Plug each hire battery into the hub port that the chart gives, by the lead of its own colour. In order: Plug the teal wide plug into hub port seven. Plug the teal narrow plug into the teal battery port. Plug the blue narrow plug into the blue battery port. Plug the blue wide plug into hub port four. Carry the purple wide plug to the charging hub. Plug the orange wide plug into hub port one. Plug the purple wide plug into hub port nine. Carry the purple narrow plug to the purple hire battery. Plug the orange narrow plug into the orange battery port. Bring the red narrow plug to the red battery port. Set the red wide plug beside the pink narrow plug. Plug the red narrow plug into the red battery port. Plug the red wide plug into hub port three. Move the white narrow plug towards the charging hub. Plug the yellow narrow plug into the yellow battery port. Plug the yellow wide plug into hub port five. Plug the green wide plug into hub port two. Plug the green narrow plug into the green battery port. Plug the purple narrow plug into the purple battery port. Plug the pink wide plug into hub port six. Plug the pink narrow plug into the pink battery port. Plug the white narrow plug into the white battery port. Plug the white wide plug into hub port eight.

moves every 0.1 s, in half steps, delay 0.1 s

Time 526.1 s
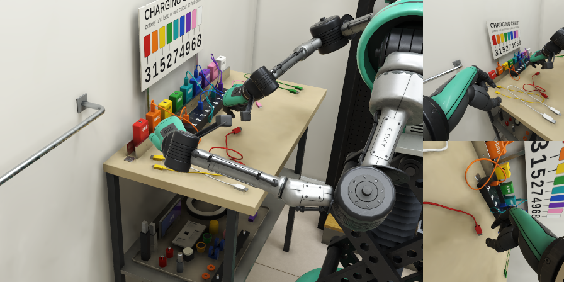C530 R529675585528583549412501547015t514526625i515568626m506544574r490540566l479539560e593618612 L490648495519579559553542427014t515474625i515433626m507456574r490460566l479461560e570627419

R487504499521528484500e458496433
R487506501521526484500e455484432
R487506501520526487500e451468434
R488502503517522490500e459468442
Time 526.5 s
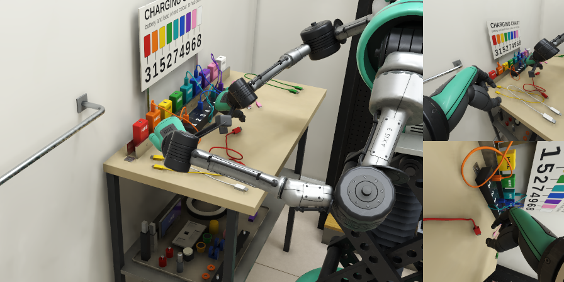C530 R527675585545572553422502563015t514526625i515568626m506544574r490540566l479539560e584618598 L490648494519579559553542427014t515474625i515433626m507456574r490460566l479461560e570627419

R490500502512516493500e475478454
Re490490476
hold
R501500502500500500500
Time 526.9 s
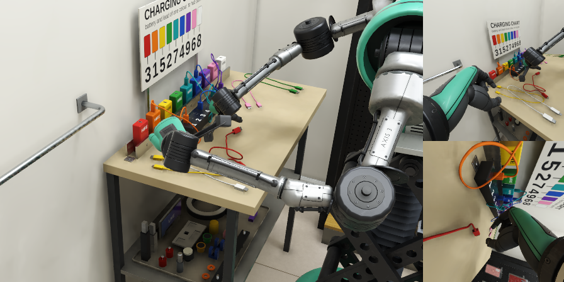C530 R525676585557562554432500573015t514526625i515568626m506544574r490540566l479539560e577613588 L490648494519579559553542427014t515474625i515433626m507456574r490460566l479461560e570627419

hold
hold
R499512503500498500500
R499526507e511522495
